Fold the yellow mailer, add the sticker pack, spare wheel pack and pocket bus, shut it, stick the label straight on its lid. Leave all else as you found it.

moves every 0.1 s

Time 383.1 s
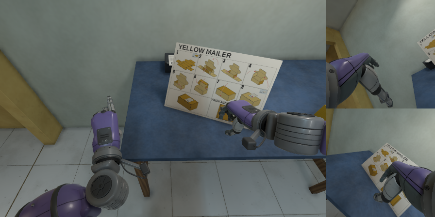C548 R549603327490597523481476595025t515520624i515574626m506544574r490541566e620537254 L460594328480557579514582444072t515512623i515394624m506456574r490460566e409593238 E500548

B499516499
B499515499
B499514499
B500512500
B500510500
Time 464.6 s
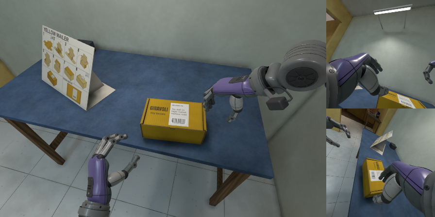C548 R539586325500600500427500568052t515514625i521580625m504580625r487581622e615524264 L476595301556526578548567443052t515487624i521420625m504420626r488419621e395583222 E500548

hold
hold
hold
hold
hold
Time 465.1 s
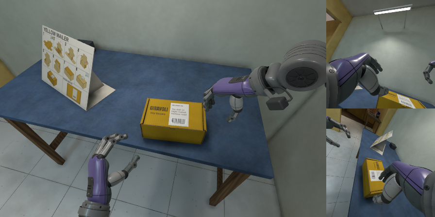C548 R539586325500600500426500568052t515514625i521580625m504580625r487581622e615524264 L476595301556526578548567443052t515487624i521420625m504420626r488419621e395583222 E500548

done
